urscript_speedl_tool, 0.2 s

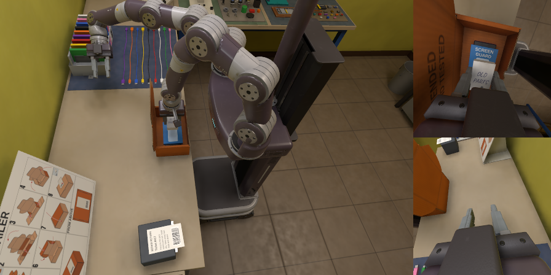R -373 766 805, 11 62 -78, -99 -1 -14, 40. L -66 841 642, -2 99 15, 99 0 13, 45. Base. Camera 1709, 8 83 56, 100 -10 0

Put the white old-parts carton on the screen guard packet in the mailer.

speedl(in_tool([-0.002, 0.000, -0.001, 0.00, 0.00, 0.00]), a=5) # right
rq_move(147) # right
speedl(in_tool([-0.023, -0.001, 0.150, 0.00, 0.00, 0.00]), a=5) # left
rq_move(139) # left
set_base([0.000, 0.000, 0.00])
